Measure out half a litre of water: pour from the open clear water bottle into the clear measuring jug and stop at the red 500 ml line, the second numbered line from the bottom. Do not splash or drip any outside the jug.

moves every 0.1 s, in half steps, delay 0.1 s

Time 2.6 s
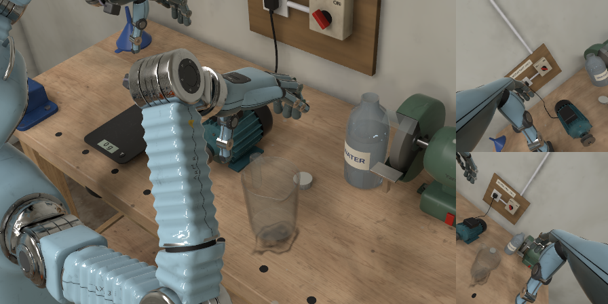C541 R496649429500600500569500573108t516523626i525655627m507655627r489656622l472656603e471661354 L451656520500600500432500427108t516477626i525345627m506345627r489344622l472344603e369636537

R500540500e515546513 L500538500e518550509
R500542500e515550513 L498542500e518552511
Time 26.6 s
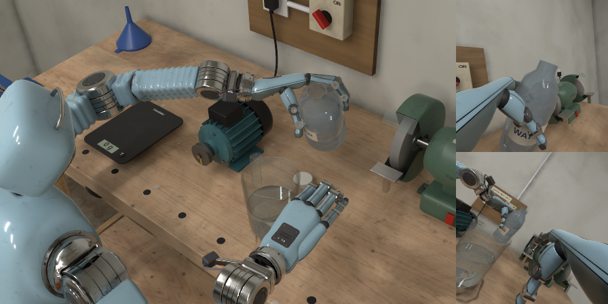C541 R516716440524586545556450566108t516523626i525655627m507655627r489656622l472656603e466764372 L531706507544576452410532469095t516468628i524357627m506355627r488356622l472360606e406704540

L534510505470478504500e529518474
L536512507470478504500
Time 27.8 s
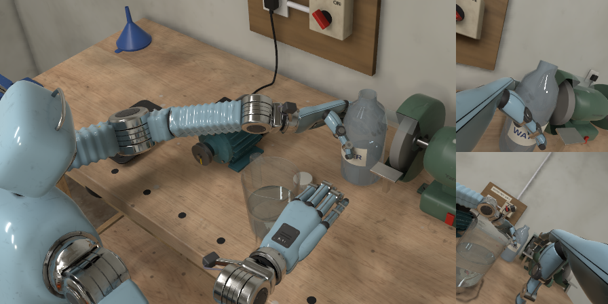C541 R516716440524586545556450566108t516523626i525655627m507655627r489656622l472656603e466764372 L554722504557553438426502433095t516468628i524357627m506354627r488356622l472360606e425714517

Lt502484502
hold
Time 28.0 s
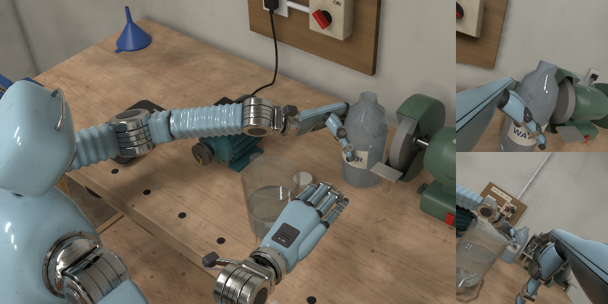C541 R516716440524586545556450566108t516523626i525655627m507655627r489656622l472656603e466764372 L554723504558553438426502433095t516468628i524357627m506354627r488356622l472360606e426715517

L498500500
hold
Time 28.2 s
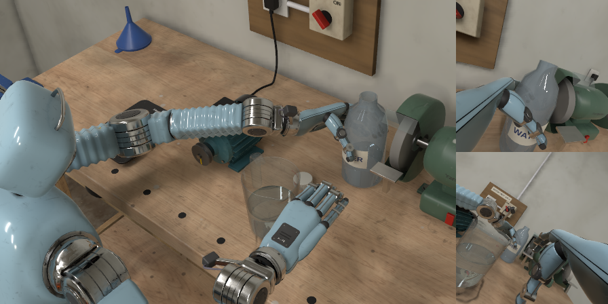C541 R516716440524586545556450566108t516523626i525655627m507655627r489656622l472656603e466764372 L554723504558553438426503433095t517468628i524357627m506354627r488356622l472360606e425715517

hold
hold
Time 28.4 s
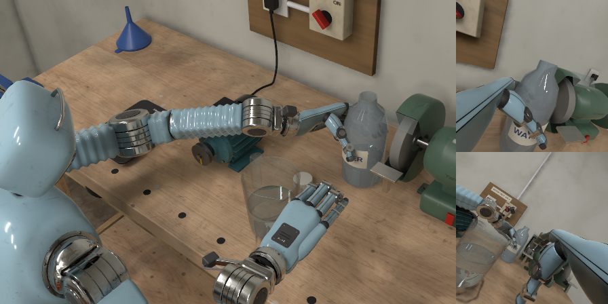C541 R516716440524586545556450566108t516523626i525655627m507655627r489656622l472656603e466764372 L554723504558553438426503433095t517468628i524357627m506354627r488356622l472360606e425715517

hold
hold
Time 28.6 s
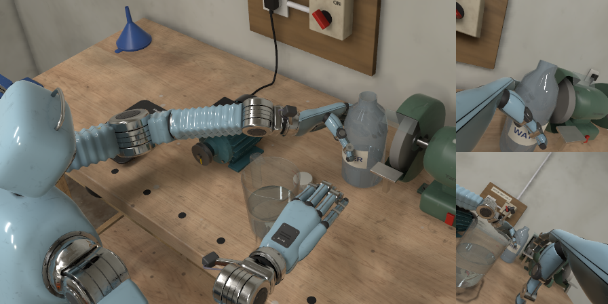C541 R516716440524586545556450566108t516523626i525655627m507655627r489656622l472656603e466764372 L554723504558553438426503433095t517468628i524357627m506354627r488356622l472360606e425715517

hold
L498500500t500492502i500507501m500505500r500502501
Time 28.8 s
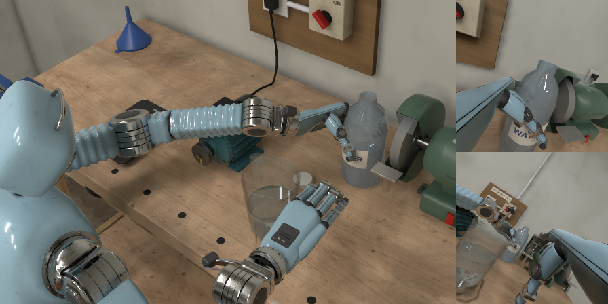C541 R516716440524586545556450566108t516523626i525655627m507655627r489656622l472656603e466764372 L554723504558553438426503433095t517468628i524357627m506354627r488356622l472360606e425715517

Lt499500500i500500501m500500501r500500501
Lt500501501i500498500m500498500r500498500l500498500
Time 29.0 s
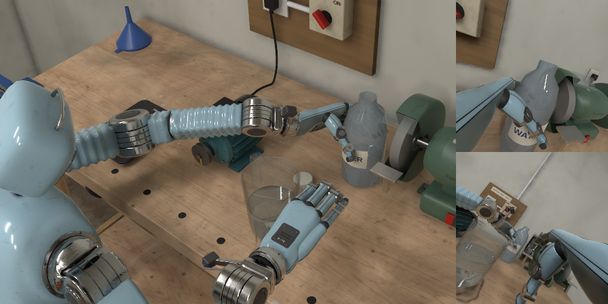C541 R516716440524586545556450566108t516523626i525655627m507655627r489656622l472656603e466764372 L554723504558553438426503433096t517468628i525357627m506354627r488355622l472360606e425715517

L498500500t500504499i500496500m500496500r500496500l500495500
Lt500510498i500490500m500492500r500488499l500489500
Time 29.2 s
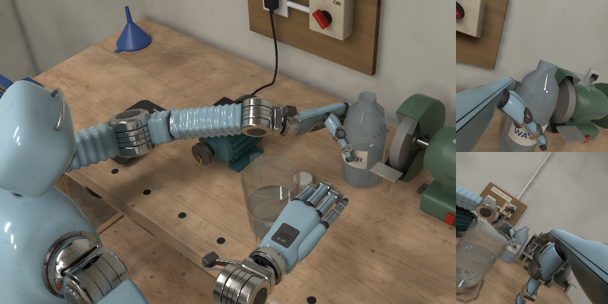C541 R516716440524586545556450566108t516523626i525655627m507655627r489656622l472656603e466764372 L554723504558553438426503433098t517469629i525355627m506353628r488354622l472359606e425715517

Lt500511497m500492500r500490500l499484494
Lt500507498i500491500m500495500l500491497
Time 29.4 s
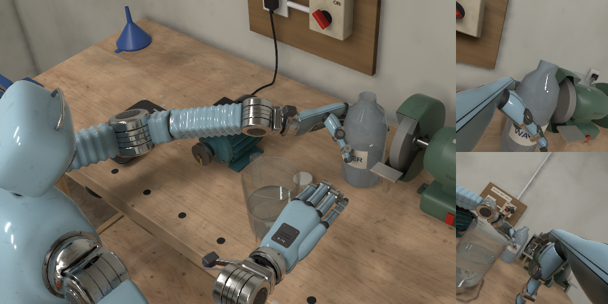C541 R516716440524586545556450566108t516523626i525655627m507655627r489656622l472656603e466764372 L554723504558553438426503433108t517476627i525346627m506346628r488345622l472347605e425715517

Li500494500l501498499
Lt499500500l501501501
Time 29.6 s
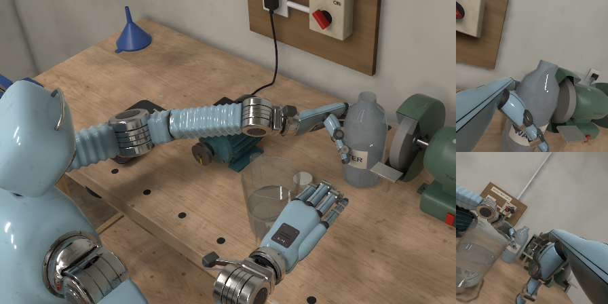C541 R516716440524586545556450566108t516523626i525655627m507655627r489656622l472656603e466764372 L554723504558553438426502433108t517478626i525342627m506345628r488344622l472344603e425715517

Lt499500500
Li500501501
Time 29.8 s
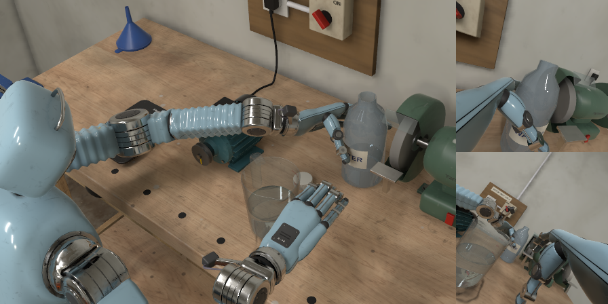C541 R516716440524586545556450566108t516523626i525655627m507655627r489656622l472656603e466764372 L554723504558553438426502433108t516478626i525340626m506345628r488344622l472345603e425715517

Lt500499500i500502501
Li500503501
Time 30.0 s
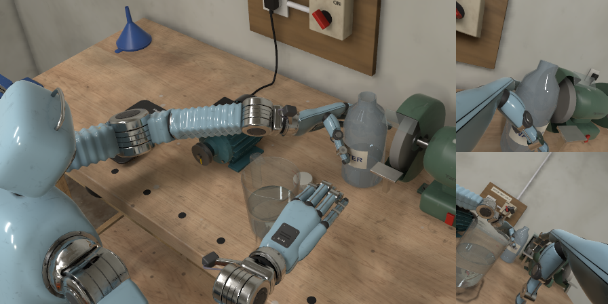C541 R516716440524586545556450566108t516523626i525655627m507655627r489656622l472656603e466764372 L554723504558553438426502433108t516478626i525340627m506345628r488344622l472345603e425715517

Li500503501
L498500500i500503501
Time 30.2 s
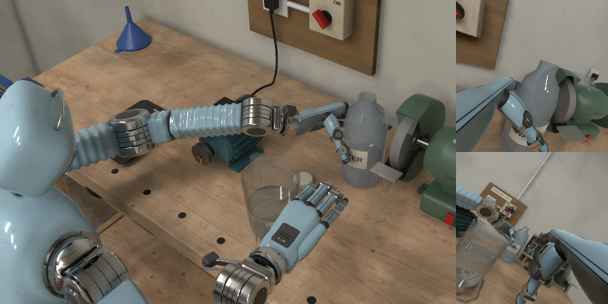C541 R516716440524586545556450566108t516523626i525655627m507655627r489656622l472656603e466764372 L554723504558553438426502433108t516477626i525342627m506345628r488344622l472345603e425715517

Li500503501
L496496503
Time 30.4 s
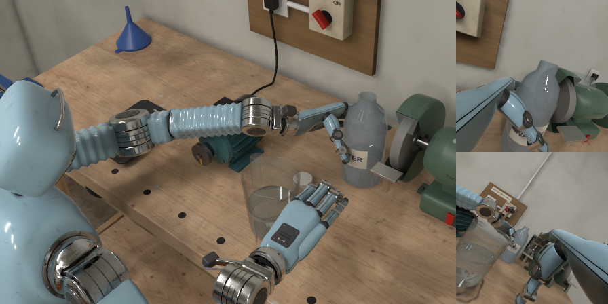C541 R516716440524586545556450566108t516523626i525655627m507655627r489656622l472656603e466764372 L554723504558553438426502433108t516477626i525343628m506345628r488344622l472345603e425715517

L495488505i500502500
L492478510
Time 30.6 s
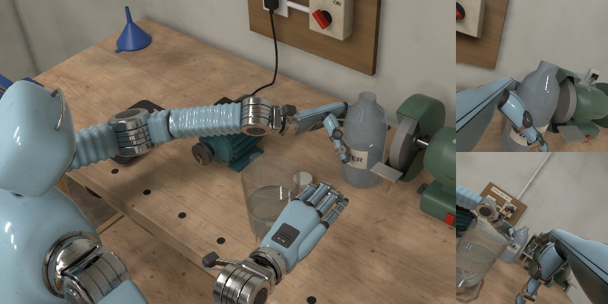C541 R516716440524586545556450566108t516523626i525655627m507655627r489656622l472656603e466764372 L553723505557553438426502433108t516477626i525345628m506345628r488344622l472345603e425715517

L486468513e491480518
L483458518i500499500
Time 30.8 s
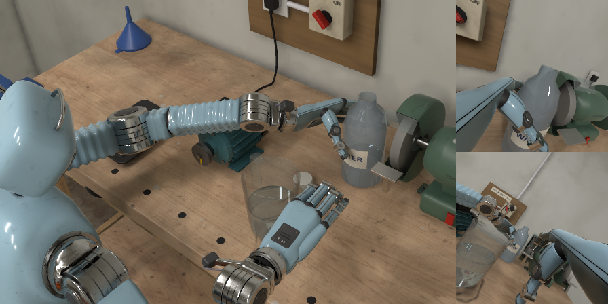C541 R516716440524586545556450566108t516523626i525655627m507655627r489656622l472656603e466764372 L553720506558553438426502433108t516477626i525346628m506345628r488344622l472345603e425714518

L478450525
L473444530
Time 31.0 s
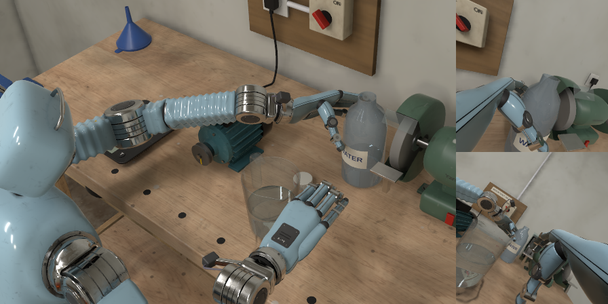C541 R516716440524586545556450566108t516523626i525655627m507655627r489656622l472656603e466764372 L551715508558553438426503433108t516477626i525345628m506345628r488344622l472345603e423711521

L468440535
R498498498 L466440535
